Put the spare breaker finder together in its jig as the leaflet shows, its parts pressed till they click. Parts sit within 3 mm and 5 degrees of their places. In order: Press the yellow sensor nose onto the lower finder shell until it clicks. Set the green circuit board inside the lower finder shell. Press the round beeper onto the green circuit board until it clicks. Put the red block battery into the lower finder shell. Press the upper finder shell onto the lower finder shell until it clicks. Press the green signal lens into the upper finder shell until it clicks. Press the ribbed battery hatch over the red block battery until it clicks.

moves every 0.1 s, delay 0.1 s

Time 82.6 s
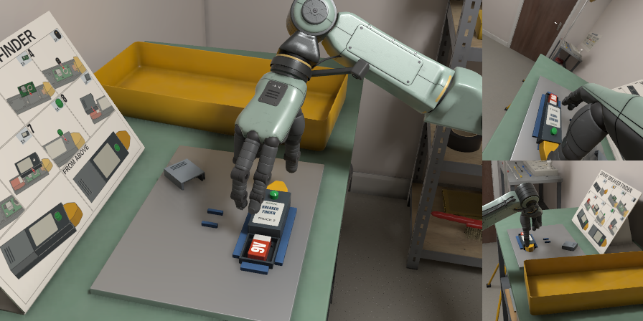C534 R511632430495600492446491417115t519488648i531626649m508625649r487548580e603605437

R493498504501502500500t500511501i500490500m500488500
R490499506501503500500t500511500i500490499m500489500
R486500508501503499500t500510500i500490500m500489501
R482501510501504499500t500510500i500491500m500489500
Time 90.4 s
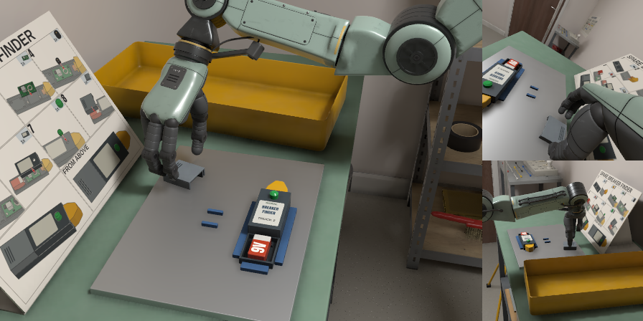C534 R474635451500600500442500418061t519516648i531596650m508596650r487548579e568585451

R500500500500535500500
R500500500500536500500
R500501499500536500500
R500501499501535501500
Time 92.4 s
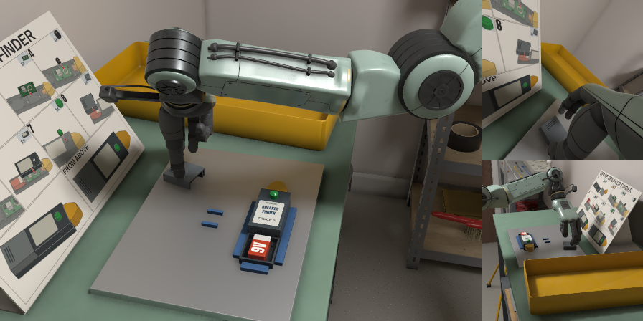C534 R474634451499600500514500599061t519516648i531596650m508596650r487548579e561582425

R500504500500522499500
R501508500500513499500
R501506500500506499500
R500502500
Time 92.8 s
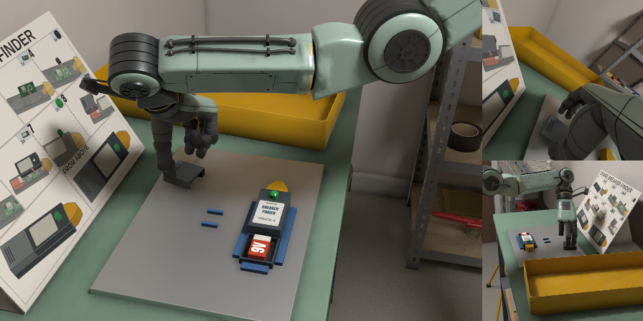C534 R474636451500600500547500588061t519516648i531596650m508596650r487548579e549570425

hold
hold
R500504500
R500509500
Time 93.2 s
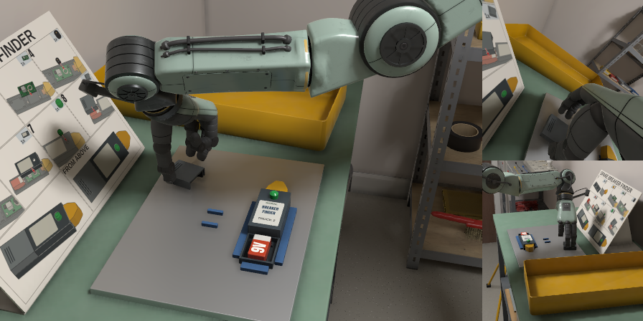C534 R474637451500600500548500588061t519516648i531596650m508596650r487548579e548568425

R500511499
R499509499
R500505500499500501500
R500502500
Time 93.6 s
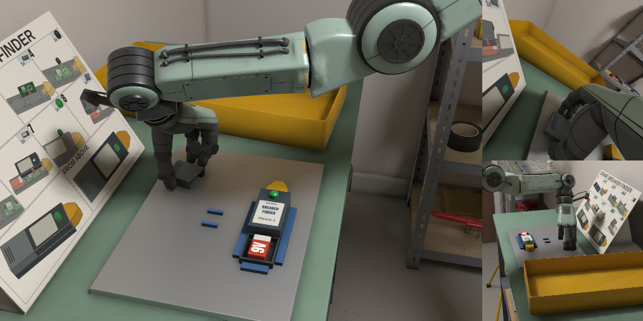C534 R474641451500600500548499588061t519516648i531596650m508596650r487548579e547567425

R501500500500500500500
R500499500t500502500i500498500m500498500
Rt500505500i500495500m500495500
Ri500495500
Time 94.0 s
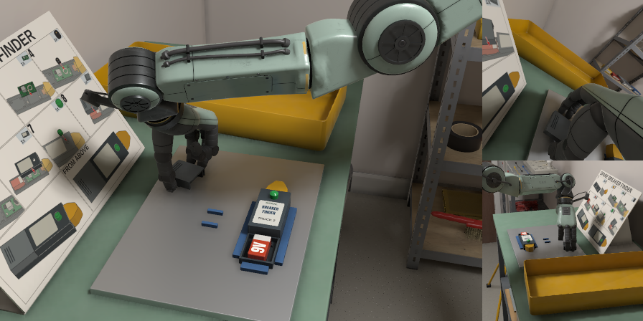C534 R474641451500600500548500588060t519516648i531595650m508595650r487548579e548568425

Rt500504500i500495500m500495500
Rt500504500i500495500m500495500
Ri500495500m500495500
Rt500499500i500495500m500495500
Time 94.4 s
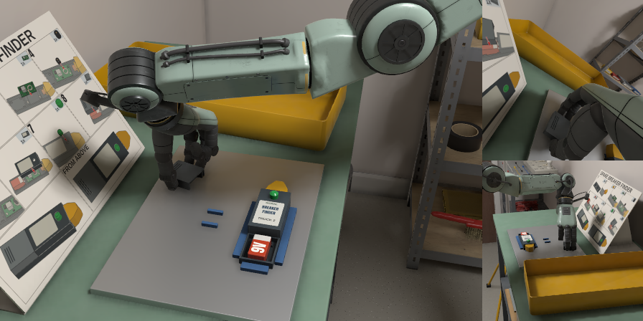C534 R474641451500600500548500588049t519521648i531589650m508589650r487548579e548567425

Rt501508499m500497499
Rt502528494i499489497m500489496r500501497
Rt504545487i498482495m499482493r500500496
Rt505546484i497478494m499479492
